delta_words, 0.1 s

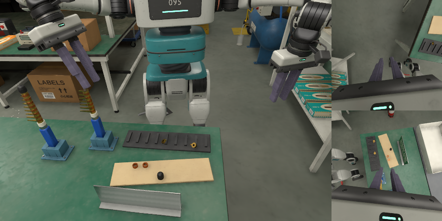R -232 284 516, 35 92 -18, -45 0 -89, 28. L 351 413 574, -3 99 10, -98 0 -22, 26. Base. Camera 590, -4 62 79, 100 6 0

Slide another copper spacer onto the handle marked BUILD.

R right 17 down 13 near 5 cw 10 L right 0 B500500500
